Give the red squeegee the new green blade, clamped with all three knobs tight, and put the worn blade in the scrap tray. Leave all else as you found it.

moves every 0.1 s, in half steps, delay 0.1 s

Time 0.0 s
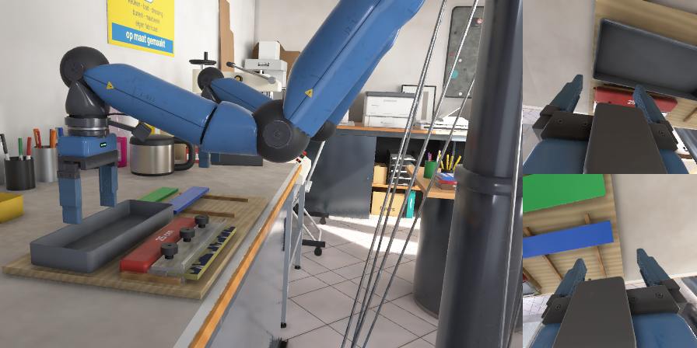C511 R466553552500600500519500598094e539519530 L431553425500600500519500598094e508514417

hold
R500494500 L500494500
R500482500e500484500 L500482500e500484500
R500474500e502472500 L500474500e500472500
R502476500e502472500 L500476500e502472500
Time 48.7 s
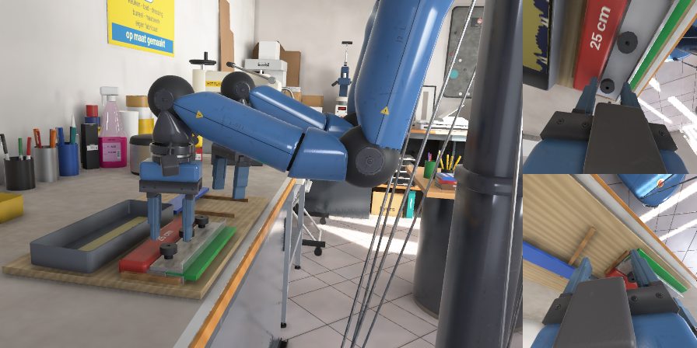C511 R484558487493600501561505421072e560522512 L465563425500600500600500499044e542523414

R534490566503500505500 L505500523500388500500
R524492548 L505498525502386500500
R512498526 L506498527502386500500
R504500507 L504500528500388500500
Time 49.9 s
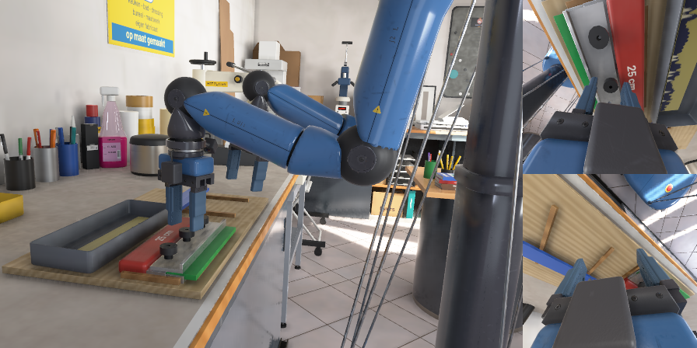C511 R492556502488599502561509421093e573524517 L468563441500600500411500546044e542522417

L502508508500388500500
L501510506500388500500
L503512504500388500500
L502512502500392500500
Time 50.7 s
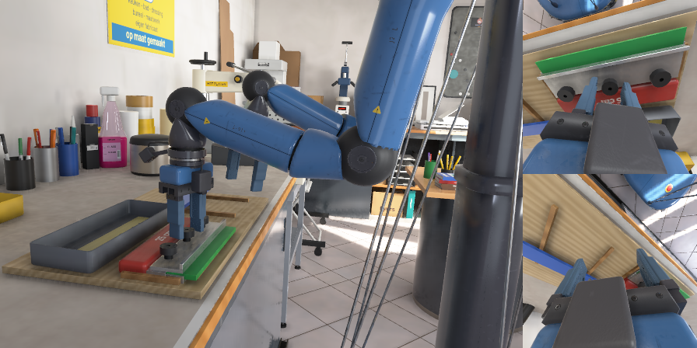C511 R492556502488599502561509421093e573524517 L468567443500600500447500415044e542522417

L500500500500498500460
L500500502500500500471
hold
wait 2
L500500500500544500500
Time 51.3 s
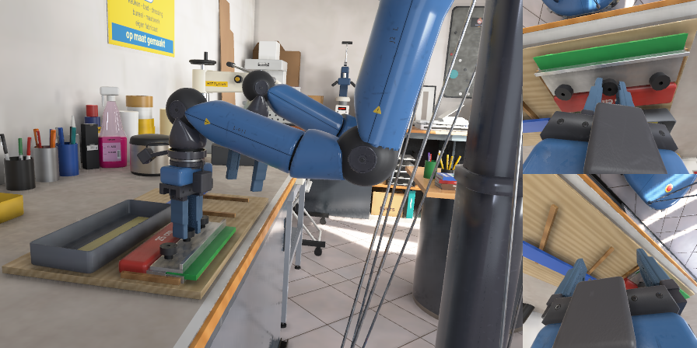C511 R492556502488599502561509421093e573524517 L468568443500600500450500414028e542522417

L500500500500588500500
L500500502500602500500
L500498502500604500500
L500498502500604500500
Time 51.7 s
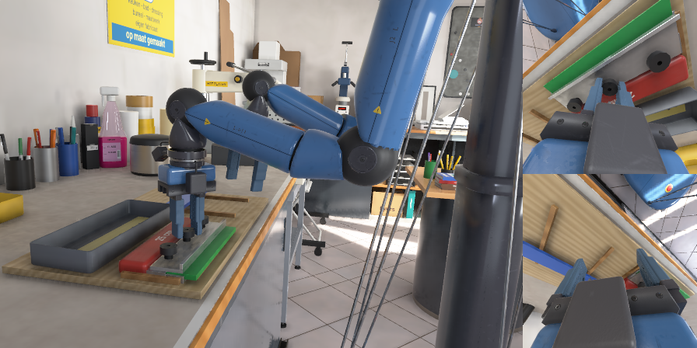C511 R492556502488599502561509421093e573524517 L468568443500600500413500450028e542522417

L500498502500604500500
L500498502500604500500
L500498502500602500500
L500498502500602500500
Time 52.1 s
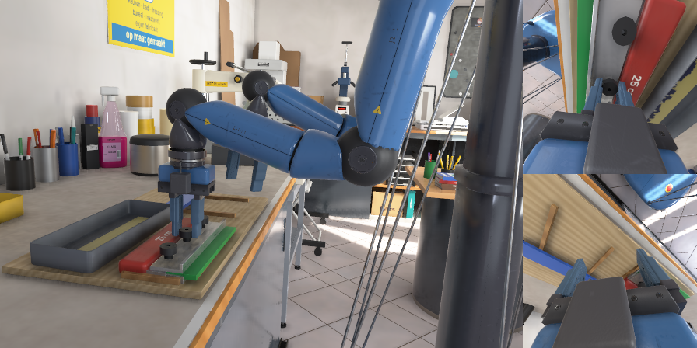C511 R492556502488599502561509421093e573524517 L468568443500600500404500527028e543523417

L500498502500604500500
L500498502500604500500
L500498502500604500500
L500498502500604500500
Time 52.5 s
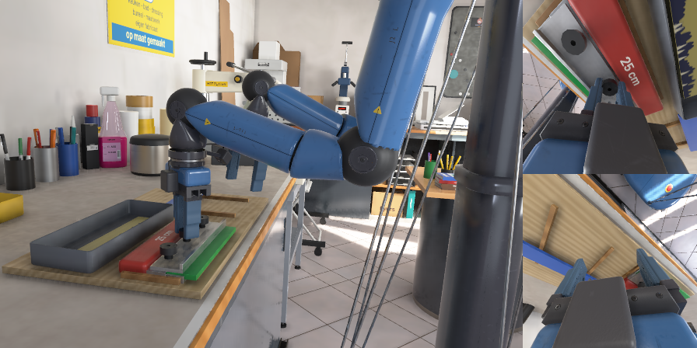C511 R492556502488599502561509421093e573524517 L468568443500600500442500582028e543523417

L500498502500602500500
L500498502500604500500
L500498502500604500500
L500498502500602500500
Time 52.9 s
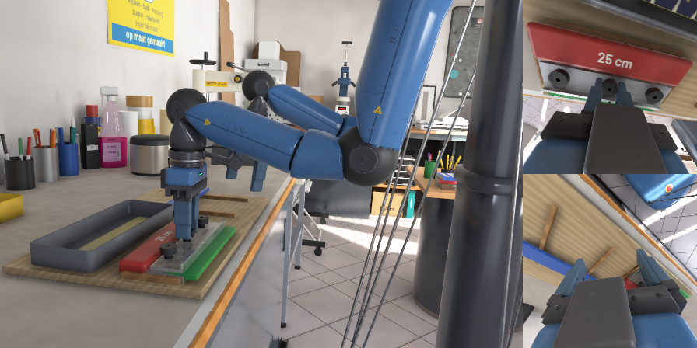C511 R492556502488599502561509421093e573524517 L468568443500600500517500599028e543523417

L500498502500602500500
L500498502500604500500
L500498500500604500500
L500498500500604500500
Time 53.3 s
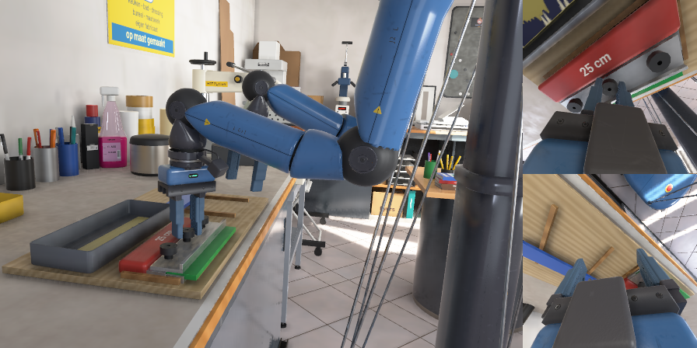C511 R492556502488599502561509421093e573524517 L468568443500600500587500549028e543523417

L500498502500602500500
L500498502500602500500
L500498502500604500500
L500498502500604500500
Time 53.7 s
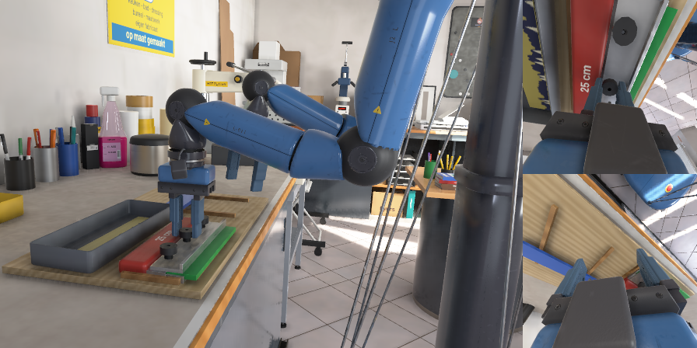C511 R492556502488599502561509421093e573524517 L468568443500600500596500474028e542522417

L500498500500604500500
L500498500500604500500
L500498500500604500500
L500498500500604500500
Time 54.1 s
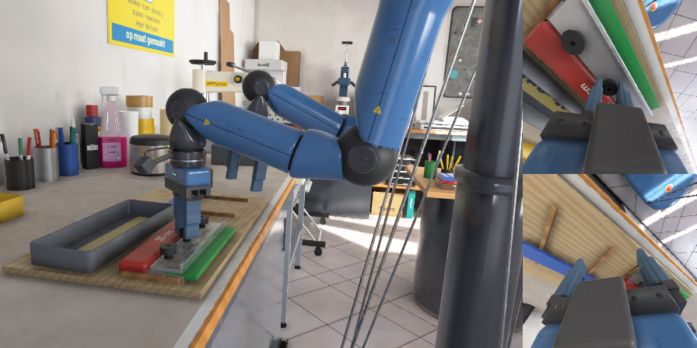C511 R492556502488599502561509421093e573524517 L468568443500600500549500413027e542522417

L500498502500598500517
L500498502500562500500
L500498502500524502500
hold
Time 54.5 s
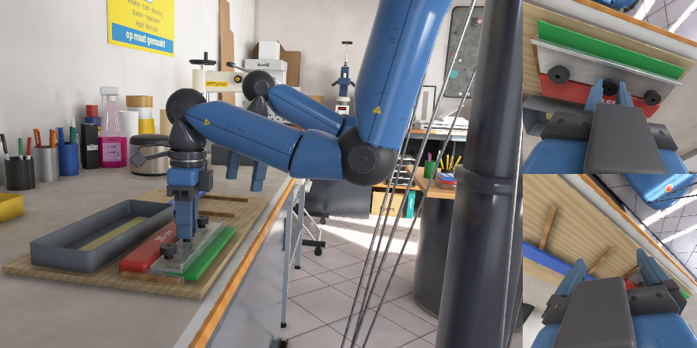C511 R492556502488599502561509421093e573524517 L468568443500600500489500401027e542522417

hold
hold
hold
hold
hold
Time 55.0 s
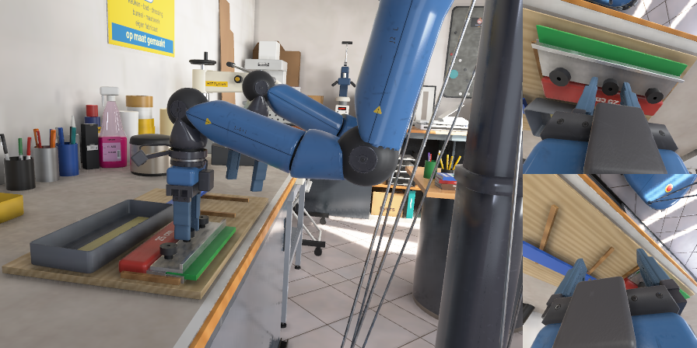C511 R492556502488599502561509421093e573524517 L468568443499600500485500401044e543523417

L502480498
L505462495500498500510
L511458483500490502500
L520464467503482505523
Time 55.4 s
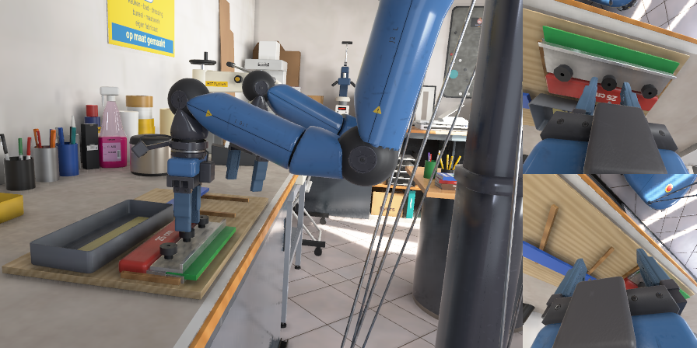C511 R492556502488599502561509421093e573524517 L469562442499600500487500401044e543522417

R500498500 L530470449504470511500
L540474437505458515533
L543476432507454515500
L541476434507456515517
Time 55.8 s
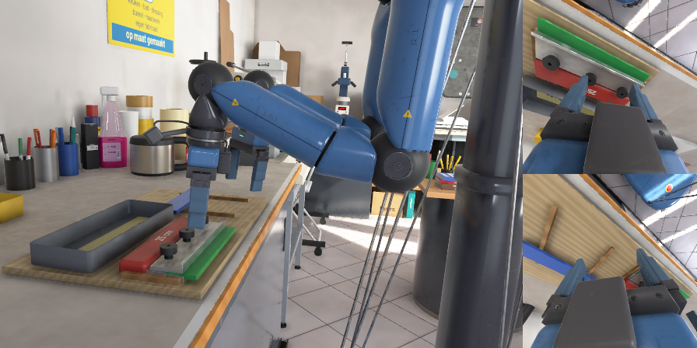C511 R492556502488599502561509421093e573524517 L476556431490599503513504401081e553524413

L534480446507464513500
L523486463506472509500
L510494481503484504500
L503498493
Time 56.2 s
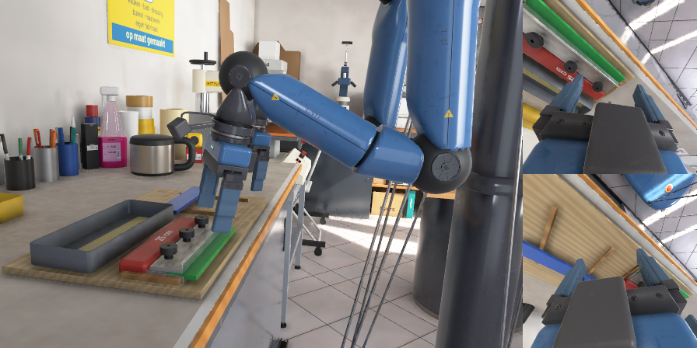C511 R492556502488599502561509421093e573524517 L482552421481598504535511407094e568523411

hold
hold
hold
hold
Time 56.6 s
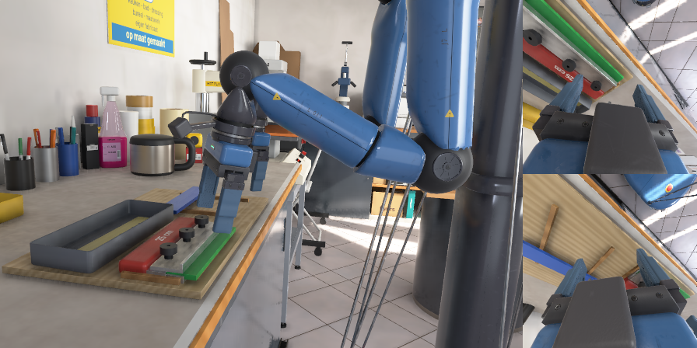C511 R492556502488599502561509421093e573524517 L482552420480598504537511408094e568523411

hold
hold
hold
hold
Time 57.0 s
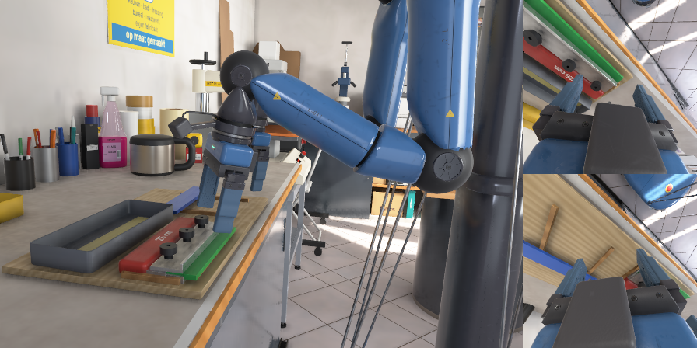C511 R492556502488599502561509421093e573524517 L483552420481598504537511408094e568523411

hold
hold
hold
hold
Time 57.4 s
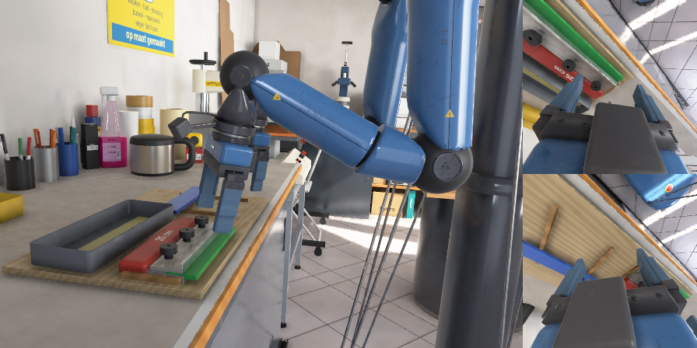C511 R492556502488599502561509421093e573524517 L483552420481598504537511408094e568523411

done
